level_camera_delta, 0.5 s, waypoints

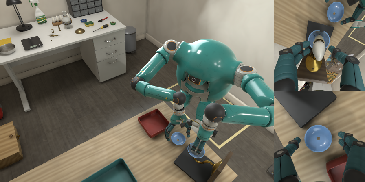R 245 930 556, 6 90 -42, -99 0 -15, 103, tips 0 -61 145, 12 57 147, -12 62 146. L 299 782 430, 1 100 0, 56 0 83, 50, tips 0 34 146, 12 -33 147, -12 -33 147. Base. Camera 968, 1 71 70, 100 -1 0

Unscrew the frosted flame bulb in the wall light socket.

R492388559500500500499t500500500i500502500m500498500 L500501500500500500501t500501500i500500500m500500500 B500500500
